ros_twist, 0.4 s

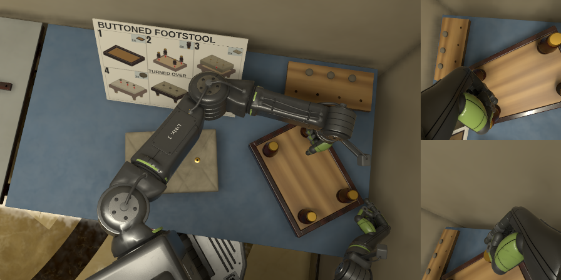R 572 -58 159, 37 83 -42, 79 -52 -31, 0, tips 21 44 80, 17 48 124, 7 44 75, -10 40 66, -22 39 60. L 507 140 176, -57 -10 -81, -80 -14 58, 0, tips 21 -44 81, 18 -48 125, 6 -44 74, -10 -40 66, -22 -39 60. Base. Camera 193 134 1236, 9 15 -98, 87 -50 0

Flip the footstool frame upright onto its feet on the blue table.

right_twist: {linear: {x: -0.041, y: -0.033, z: -0.035}, angular: {x: -0.15, y: 0.34, z: -0.02}}
right_gripper: {position: 0.000}
right_thumb: {thumb_x: 0.000, thumb_y: 0.000, thumb_z: 0.000}
right_index: {index_x: 0.000, index_y: 0.000, index_z: 0.000}
right_middle: {middle_x: 0.000, middle_y: 0.000, middle_z: 0.000}
right_ring: {ring_x: 0.000, ring_y: 0.000, ring_z: 0.000}
right_little: {little_x: 0.000, little_y: 0.000, little_z: 0.000}
left_twist: {linear: {x: 0.010, y: 0.085, z: -0.044}, angular: {x: -0.14, y: 0.09, z: 0.69}}
left_gripper: {position: 0.000}
left_thumb: {thumb_x: 0.000, thumb_y: 0.000, thumb_z: 0.000}
left_index: {index_x: 0.000, index_y: 0.000, index_z: 0.000}
left_middle: {middle_x: 0.000, middle_y: 0.000, middle_z: 0.000}
left_ring: {ring_x: 0.000, ring_y: 0.000, ring_z: 0.000}
left_little: {little_x: 0.000, little_y: 0.000, little_z: 0.000}
cmd_vel: {linear: {x: 0.000, y: 0.000}, angular: {z: 0.000}}
